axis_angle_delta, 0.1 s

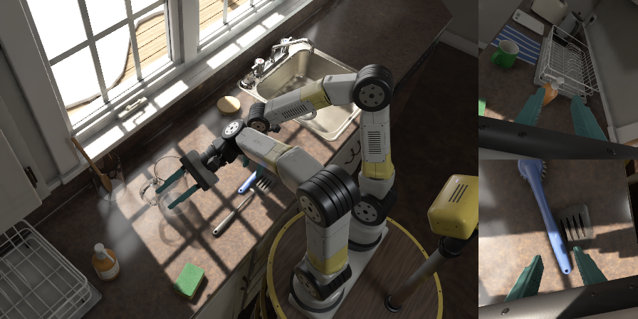R 491 -64 87, 0 0 -100, -100 8 0, 51. L 525 314 303, 29 82 -49, 92 -10 38, 43. Camera 24 726 1294, 34 -51 -79, -78 -62 7

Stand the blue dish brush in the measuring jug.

right position: -0.1 0.2 -1.7; rotation: 0.00 0.01 1.00 4.5
left position: 0.0 0.0 0.0
